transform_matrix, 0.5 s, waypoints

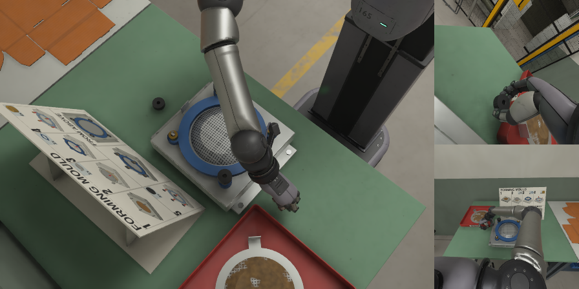R 489 79 46, 0 0 -100, -1 100 0, 25, tips 13 19 104, 20 57 105, 5 57 105, -8 34 51. Base. Camera 768 176 991, -27 -29 -92, -68 74 -3
matrix: -1.000 -0.007 -0.001 0.489 -0.007 1.000 -0.004 0.079 0.001 -0.004 -1.000 0.046; gripper: 0.025; thumb: 0.013 0.019 0.104; index: 0.020 0.057 0.105; middle: 0.005 0.057 0.105; ring: -0.008 0.034 0.051
base: 0.000 0.000 0.000

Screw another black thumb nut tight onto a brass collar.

matrix: -1.000 -0.006 0.000 0.426 -0.006 1.000 -0.002 0.006 0.000 -0.002 -1.000 0.127; gripper: 0.010; thumb: 0.014 0.033 0.101; index: 0.019 0.050 0.104; middle: 0.005 0.051 0.103; ring: -0.008 0.034 0.048
